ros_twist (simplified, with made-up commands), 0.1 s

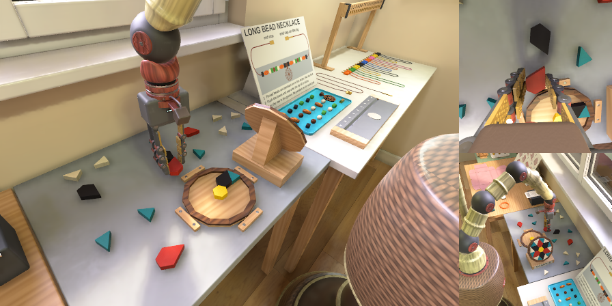R 450 470 815, 0 1 -100, 25 -97 -1, 36. Camera 7 527 1202, 69 -33 -64, -39 -92 5

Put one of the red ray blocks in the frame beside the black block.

twist: {linear: {x: -0.068, y: -0.062, z: 0.001}, angular: {x: 0.02, y: 0.00, z: 0.67}}
gripper: {position: 0.033}
